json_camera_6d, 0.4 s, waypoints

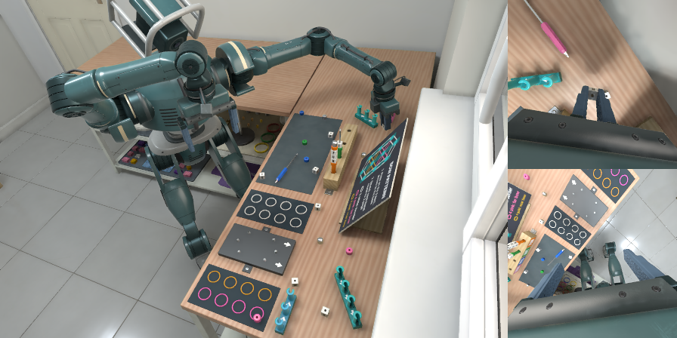R -101 -80 881, 13 71 69, -88 41 -25, 110. L 463 -157 1247, 29 68 68, 21 65 -73, 16. Base. Camera 1638, -13 -71 -69
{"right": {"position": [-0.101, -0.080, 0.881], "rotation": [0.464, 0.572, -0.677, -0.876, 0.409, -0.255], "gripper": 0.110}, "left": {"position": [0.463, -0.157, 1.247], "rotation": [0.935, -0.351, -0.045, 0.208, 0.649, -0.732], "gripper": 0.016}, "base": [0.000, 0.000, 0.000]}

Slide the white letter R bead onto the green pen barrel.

{"right": {"position": [-0.101, -0.080, 0.881], "rotation": [0.464, 0.572, -0.677, -0.876, 0.410, -0.255], "gripper": 0.110}, "left": {"position": [0.356, -0.159, 1.138], "rotation": [0.937, -0.159, -0.310, -0.136, 0.653, -0.745], "gripper": 0.000}, "base": [0.000, 0.000, 0.000]}
